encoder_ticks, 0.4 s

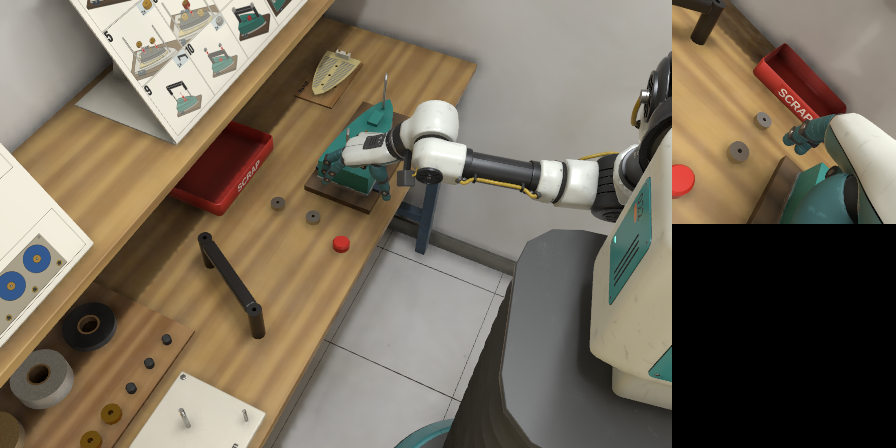R joints -10 26 108 15 -54 11, 424 -355 105, 11 -4 -99, 99 -2 11, 96, tips 15 -12 123, 23 106 124, 6 106 125, -10 40 66, -22 39 60. Torso joints 457. Base. Camera 246 435 1035, 16 -59 -79, -96 -28 1
1936,2340,3279,2223,1431,2175,96,15,-12,123,23,106,124,6,106,125,-10,40,66,-22,39,60,457,0,0,2048

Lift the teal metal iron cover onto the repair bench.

1944,2522,3216,2329,1488,2278,96,16,-13,123,24,106,124,7,106,125,-10,40,65,-21,39,60,457,0,0,2048
